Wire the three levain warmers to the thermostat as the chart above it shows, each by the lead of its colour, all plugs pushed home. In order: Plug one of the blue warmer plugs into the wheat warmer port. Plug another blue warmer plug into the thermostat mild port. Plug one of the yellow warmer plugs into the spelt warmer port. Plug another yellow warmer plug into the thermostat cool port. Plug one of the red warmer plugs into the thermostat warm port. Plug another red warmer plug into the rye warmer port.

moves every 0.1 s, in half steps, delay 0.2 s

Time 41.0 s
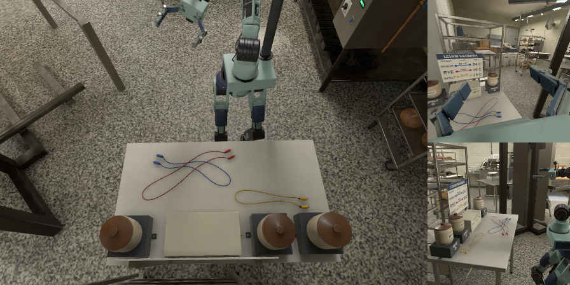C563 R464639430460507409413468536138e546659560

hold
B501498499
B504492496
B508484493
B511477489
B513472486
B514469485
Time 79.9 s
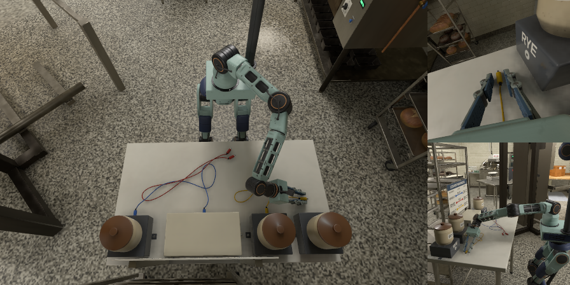C563 R600768314583555497496500400029e568696393

R500502500499500503490
R500502500499500503479
hold
hold
R500496500500502500500
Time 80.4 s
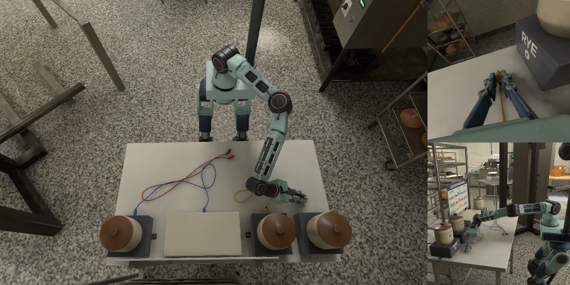C563 R600768313583556497496500400013e568696393

R500472500500508500500
R499442498500516500500e526452528
R492418498500526500500e535436541
R480412499500532500500e536428550
R461426500500534500500e527432547
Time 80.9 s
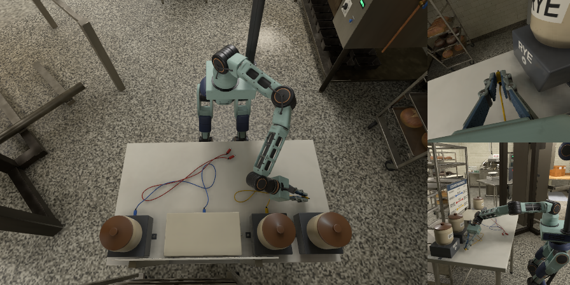C563 R600762313583556491489500401012e571691396

R444444499500536500500e520444540
R427464499502536499500e511456531
R415482499502536499500e506472520
R402496498500536500500e503484512
R399502501500536500500e499486506
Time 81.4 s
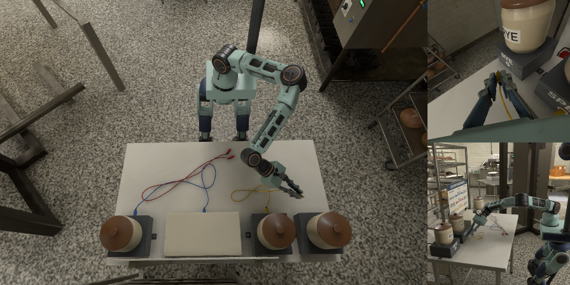C563 R585744313574555462455500411012e578674408

R396504500501536502500e497488502
R395504498501536502500e496490501
R396504500500536500500e494492499
R396504500500538500500e493494497
R393504499501538502500e494496494
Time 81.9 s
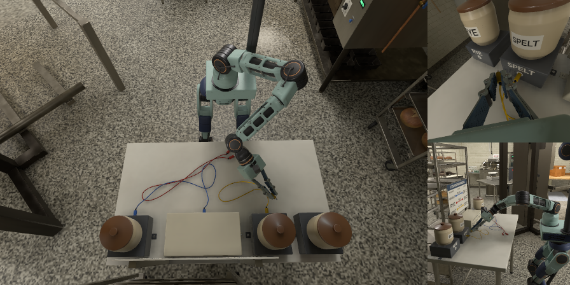C563 R558744313557555440428500431012e577670409

R396506500501538502500e493498493
R398508499500538500500e493502490
R404512497500538500500e493506490
R412520494501538502500e497512492
R423528489501538502500e503520493
